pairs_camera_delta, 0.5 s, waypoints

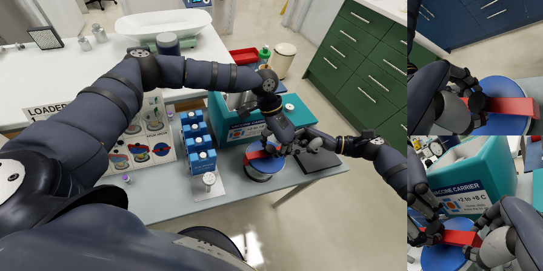R 296 40 602, -85 46 25, -27 -79 55, 11, tips 15 28 124, 15 62 126, 7 45 62, -10 43 56, -22 42 51. L 220 43 572, 0 57 82, -68 -60 41, 28, tips 15 -25 124, 23 -69 125, 5 -68 125, -10 -42 56, -22 -42 51. Base. Camera 651, 0 -57 -82

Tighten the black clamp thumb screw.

R: position x=+1 y=+0 z=+0 rotation rx=+0.0 ry=+0.2 rz=+0.3 grip=-11 thumb thumb_x=+0 thumb_y=+8 thumb_z=-2 index index_x=+1 index_y=-9 index_z=-2 middle middle_x=+0 middle_y=+0 middle_z=+0 ring ring_x=+0 ring_y=+0 ring_z=+0 little little_x=+1 little_y=-1 little_z=+0 | L: position x=+1 y=+1 z=+0 rotation rx=-0.3 ry=+35.8 rz=+52.0 grip=-14 thumb thumb_x=+0 thumb_y=-16 thumb_z=-4 index index_x=-1 index_y=+6 index_z=-1 middle middle_x=+0 middle_y=+8 middle_z=-3 ring ring_x=+0 ring_y=+0 ring_z=+0 little little_x=+0 little_y=+0 little_z=+0 | base forward=+0 left=+0 turn_left=+0.0
